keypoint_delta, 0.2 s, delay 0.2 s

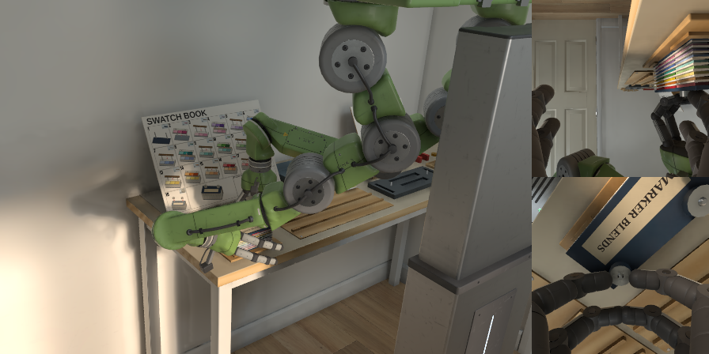R 6 659 1279, 0 100 7, -99 -1 12, 13, tips 18 -14 130, 18 15 131, -18 6 129, -18 -4 130. L 4 639 1120, 70 40 59, -63 -4 78, 126, tips 18 72 146, 18 -72 147, -18 -71 147, -18 71 147. Base. Camera 711, 2 39 92, 100 -4 0

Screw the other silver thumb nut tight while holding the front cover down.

R500503500493501496521501501t500515490i499477484m500479485r500521484 L499504501502508496503496497t506501500i500500500m500500500r500500500 B500500500
